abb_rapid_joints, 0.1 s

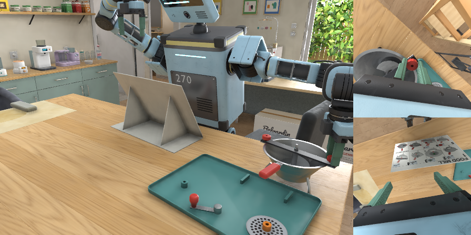R joints 140 33 -79 97 -51 115 -104, 332 -152 442, 0 0 -100, 0 100 0, 110. L joints 50 87 -32 79 86 -96 -71, 357 661 124, 0 0 -100, 88 47 0, 27. Torso joints 501. Base. Camera 1164 715 498, -75 -57 -35, -60 80 0
T_ROB_R: MoveAbsJ [140.4,33.0,-78.7,96.7,-50.5,115.1,-103.8], vmax, fine, tool0;
T_ROB_R: g_MoveTo 110.0;
T_ROB_L: MoveAbsJ [49.8,86.8,-31.6,79.5,86.0,-96.2,-70.6], vmax, fine, tool0;
T_ROB_L: g_MoveTo 26.7;
Set_torso [500.9];
Set_base [0.0,0.0,0.0];

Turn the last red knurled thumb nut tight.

T_ROB_L: MoveAbsJ [49.8,86.3,-31.1,79.1,85.7,-96.9,-97.8], vmax, fine, tool0;
T_ROB_L: g_MoveTo 16.8;
Set_base [0.0,-0.1,0.0];
